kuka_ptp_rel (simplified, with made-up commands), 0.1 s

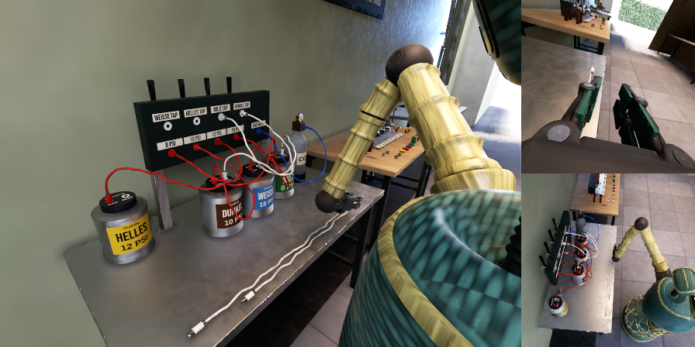R joints 139 32 -6 128 -117 -85 -11, 533 -610 106, 3 -94 -34, -100 -2 -4, 32. Torso joints 501. Base. Camera 81 315 638, 69 -61 -39, -66 -75 0

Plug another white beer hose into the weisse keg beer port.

PTP_REL {A1 -0.12, A2 0.58, A3 0.33, A4 0.10, A5 -2.11, A6 -0.45, A7 -1.05}
